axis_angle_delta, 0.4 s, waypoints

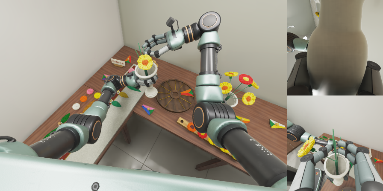R 581 48 458, -14 90 -40, 99 14 -2, 15, tips 0 -17 145, 12 15 147, -12 15 147. L 584 7 320, 12 -93 33, 99 13 0, 43, tips 0 35 143, 12 -22 143, -12 -29 145. Base. Camera 126 9 823, 54 6 -84, 12 -99 0

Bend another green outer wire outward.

right position: -0.1 1.1 -0.4; rotation: -0.25 0.97 -0.04 0.4; gripper: 1.5; thumb: 0.0 0.0 0.0; index: 0.0 0.0 0.0; middle: 0.0 0.0 0.0
left position: 0.0 0.0 0.0; rotation: 1.00 0.01 -0.04 0.1; gripper: 2.8; thumb: 0.0 -3.2 -0.9; index: 0.0 1.7 -0.5; middle: 0.0 2.5 -0.7
base: 0.0 0.0 0.0
